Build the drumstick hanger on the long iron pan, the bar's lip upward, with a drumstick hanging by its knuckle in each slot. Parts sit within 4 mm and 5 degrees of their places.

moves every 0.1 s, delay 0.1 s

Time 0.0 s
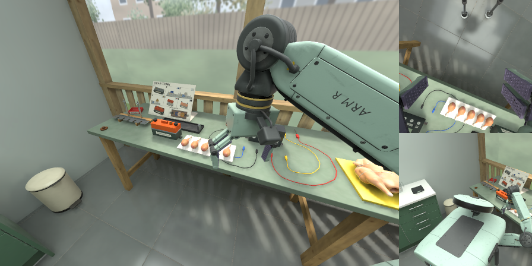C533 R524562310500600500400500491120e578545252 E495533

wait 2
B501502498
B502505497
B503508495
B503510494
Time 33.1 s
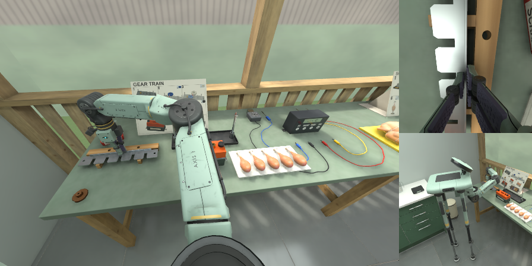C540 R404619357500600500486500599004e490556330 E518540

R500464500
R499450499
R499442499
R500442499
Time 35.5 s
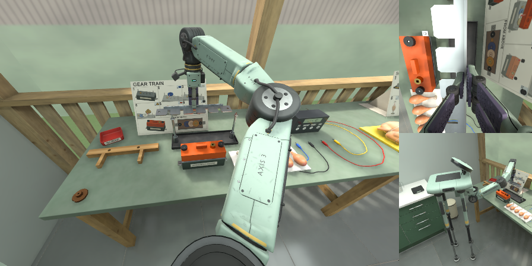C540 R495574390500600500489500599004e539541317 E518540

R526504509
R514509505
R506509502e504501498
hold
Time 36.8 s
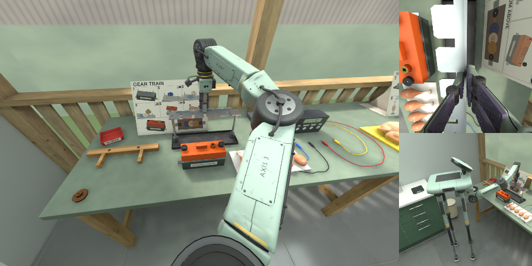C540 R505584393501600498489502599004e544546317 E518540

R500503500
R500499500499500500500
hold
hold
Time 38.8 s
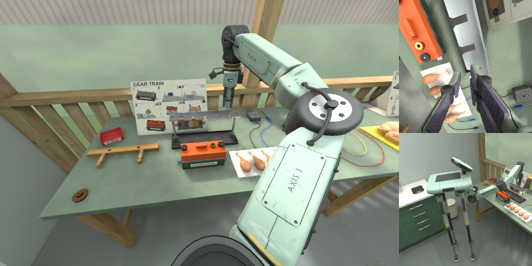C540 R536573382503600498527501596017e561538299 E518540

R551500481500519498500
R550500482500518498500
R550500482500518498500
R551500481501519498500
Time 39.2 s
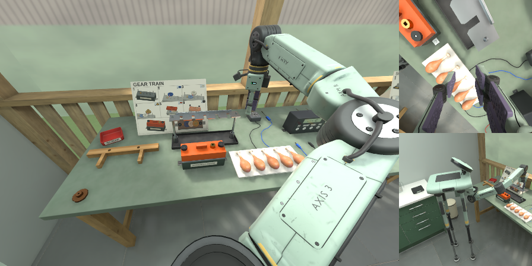C540 R559573373505600497553499585044e569538288 E518540

R552500481501519498500
R550500481500518498500
R551500481500519498500
R550501482500518498500
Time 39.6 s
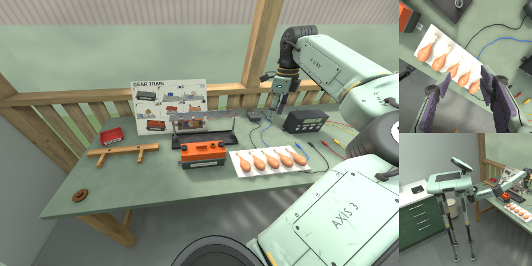C540 R579573366507600497573497569053e574538281 E518540

R551502481500518498500
R547508482499518497500
R543516483497518496500
R534528486494516495500
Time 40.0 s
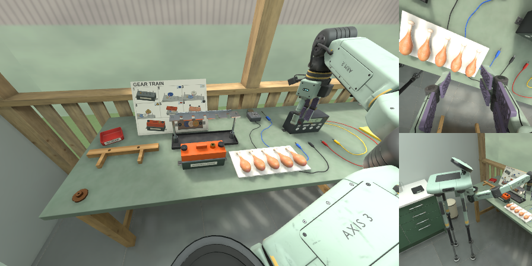C540 R600574358508599494589495546053e577539276 E518540

R523538489491515495500
R512547494489513495500
R505550496488511496500
R501546497488510496500
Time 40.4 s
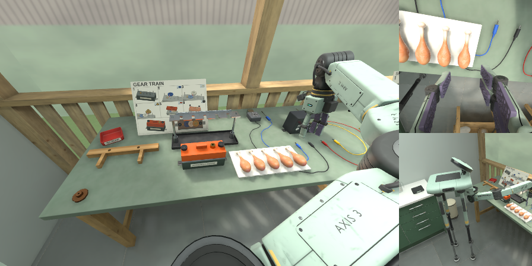C540 R611593352512597477597493523053e579548282 E518540

R500537497491508497500
R500528498494505498500
R500518499496503498500
R499509500
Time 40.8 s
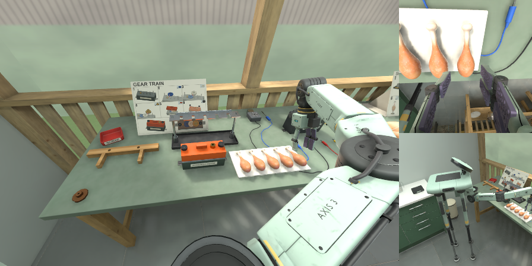C540 R612607351512593465599492514053e579553286 E518540

R500502500499500500500
hold
R500500500500500500500
hold
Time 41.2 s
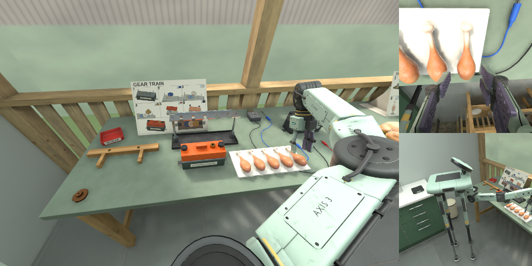C540 R612609351513592462599492513053e578555287 E518540

R501505498496500499500
R503511495490501499500
R503517494486501498500
R503519493484501498500e485515529
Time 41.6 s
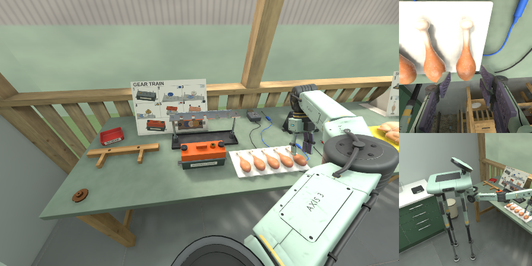C540 R612612350513587453599492513053e577557291 E518540

R502518494483501498500e478513533
R502516495484501497500e475512535
R502512496488501498500e478511528
R502507497492501498500e483509520
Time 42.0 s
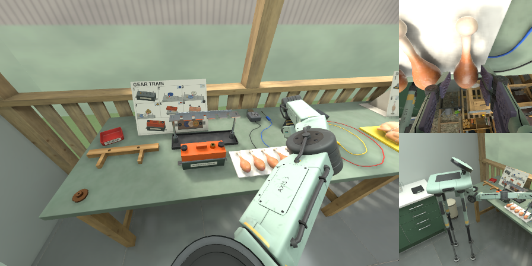C540 R614621347515572433599492513053e567565307 E518540

R501503499496500499500e491506511
Re497501504
hold
R500500500500500499477
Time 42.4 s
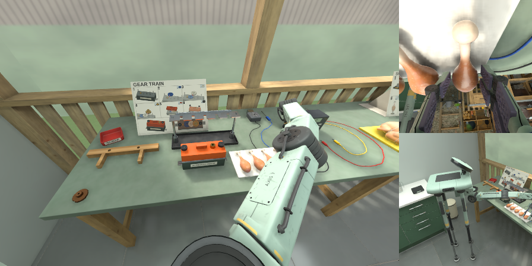C540 R614622347515570430599492513053e564566310 E518540

hold
R500500500
hold
hold
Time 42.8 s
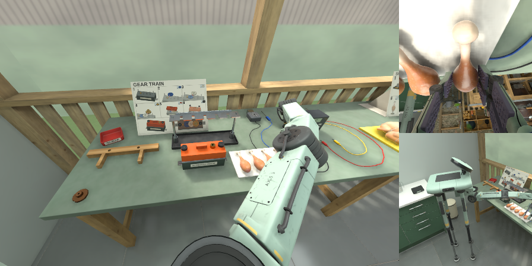C540 R614622347515570430599491513042e564566310 E518540

hold
R500499500
R500492500505499501500
R499483501509499502500
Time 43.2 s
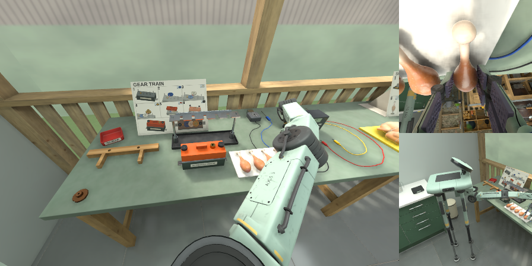C540 R614621347515570431599491513040e564566309 E518540

R495476504512499502500e512471476
R489473510514498502500e511470474
R480469516515496503500
R471467521516495504500
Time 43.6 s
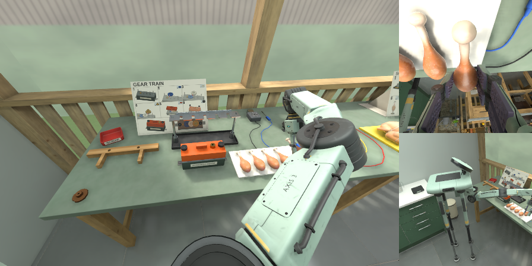C540 R610611350516582446599491515040e569553300 E518540

R464468522516494505500
R459471520516494505500e503475476
R454476516516495505500e509484473
R451480513516495506500e514495473
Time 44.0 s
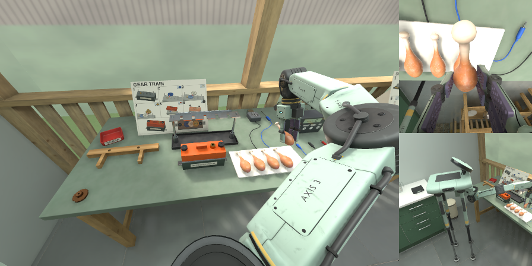C540 R594598359514594469597492522040e569540290 E518540

R449485510515495506500e518507476
R447488509515495506500e520516479
R448491506515495506500e517515483
R448494504514495507500e513512485
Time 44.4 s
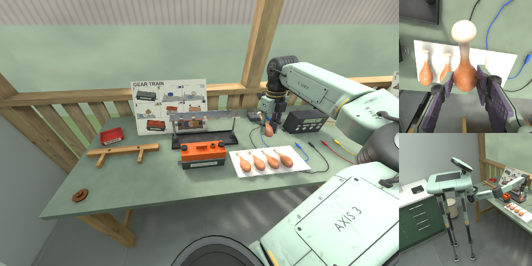C540 R568590363508600496595493529040e578542277 E518540

R446496503514494507500e514519489
R445498503514494507500e513520492
R445500502514495508500
R445502501514495508500
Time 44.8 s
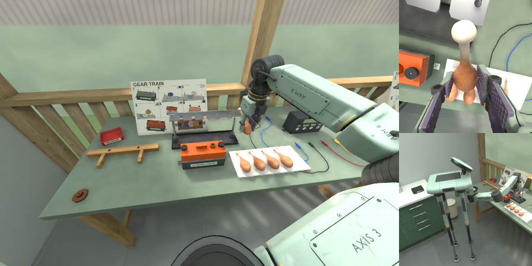C540 R547589364500599515593495535040e582547274 E518540

R446503500514494508500
R444505500514494508500
R445505500513494508500
R446506501513494509500
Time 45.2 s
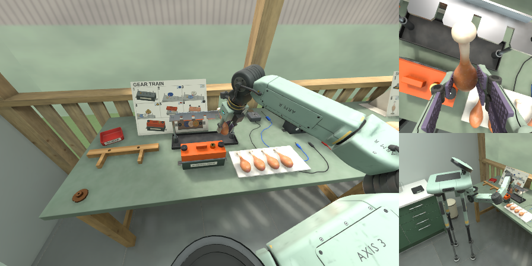C540 R520591365486592537590496543040e584552273 E518540

R446507502514494510500
R445509502515494510500
R447510503515494510500
R450510505514494510500
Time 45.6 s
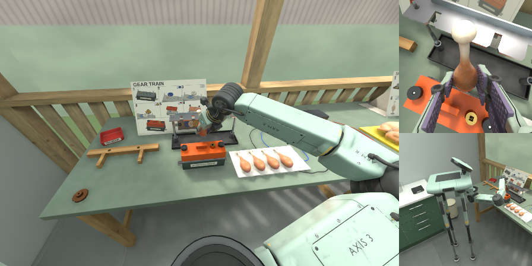C540 R500594365473581552587498549040e585557275 E518540

R456510506513494510500
R465509507511495509500
R476506506508496507500
R484504504506497504500
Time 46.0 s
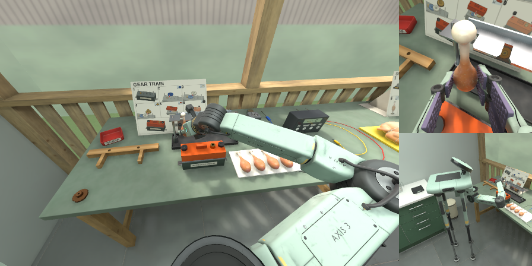C540 R481597368457565563583500556040e584567282 E518540

R492503502503499502500
R498502501501500501500
hold
hold
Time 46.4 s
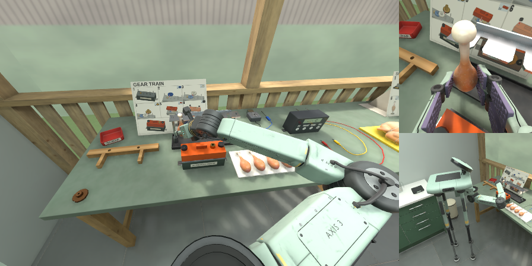C540 R479598369455562564582500557040e584569284 E518540

R499506508499500501500
R499512516
R498514520499500501500
R498513520
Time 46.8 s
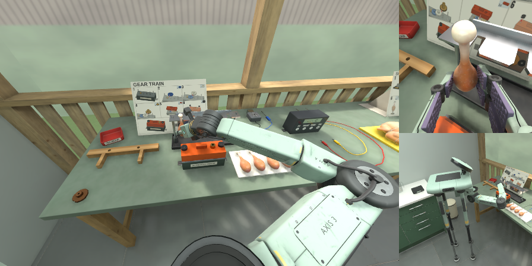C540 R479603374454563563582502557040e583572287 E518540

R498511519
R498511518
R499510513
R500509506
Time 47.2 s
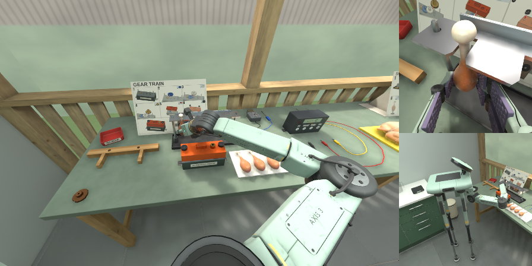C540 R478607382454563563582502557040e581575291 E518540

R500505502
hold
hold
hold
R500500499500500501510
